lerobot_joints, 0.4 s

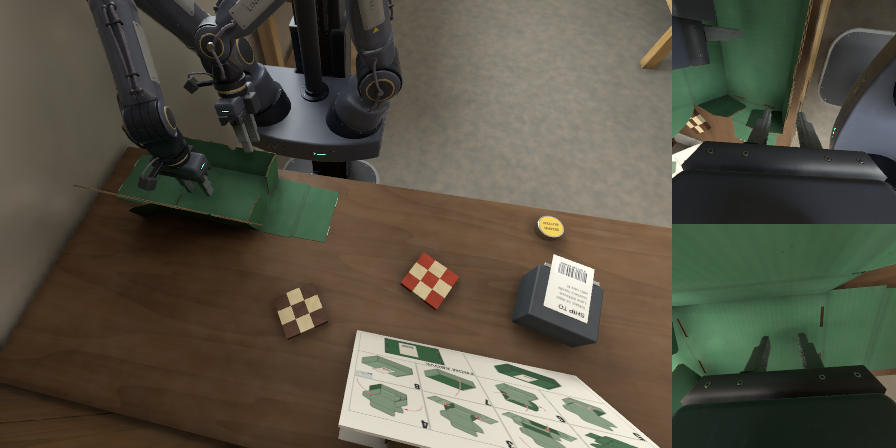R joints -5 21 5 111 -27 54 29, 413 -184 879, 1 1 -100, -4 -100 -1, 40. L joints -77 33 -18 106 -22 61 -16, 299 -69 943, 28 15 -95, -96 -3 -29, 36. Torso joints 432. Base. Camera 776 260 1548, -44 -12 -89, -20 98 -4
{"right_j1.pos": -5.1, "right_j2.pos": 21.4, "right_j3.pos": 5.0, "right_j4.pos": 110.6, "right_j5.pos": -26.6, "right_j6.pos": 54.3, "right_j7.pos": 29.0, "right_grip.pos": 37, "left_j1.pos": -76.6, "left_j2.pos": 32.5, "left_j3.pos": -17.6, "left_j4.pos": 106.4, "left_j5.pos": -21.8, "left_j6.pos": 61.3, "left_j7.pos": -16.2, "left_grip.pos": 33, "t1.pos": 431.9, "forward.pos": 0.0, "left.pos": 0.0, "turn_left.pos": 0.0}

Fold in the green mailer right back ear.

{"right_j1.pos": -5.1, "right_j2.pos": 21.5, "right_j3.pos": 5.0, "right_j4.pos": 110.6, "right_j5.pos": -26.6, "right_j6.pos": 54.2, "right_j7.pos": 29.0, "right_grip.pos": 37, "left_j1.pos": -77.5, "left_j2.pos": 37.7, "left_j3.pos": -18.5, "left_j4.pos": 107.8, "left_j5.pos": -22.9, "left_j6.pos": 55.2, "left_j7.pos": -16.7, "left_grip.pos": 33, "t1.pos": 432.3, "forward.pos": 0.0, "left.pos": 0.0, "turn_left.pos": 0.0}
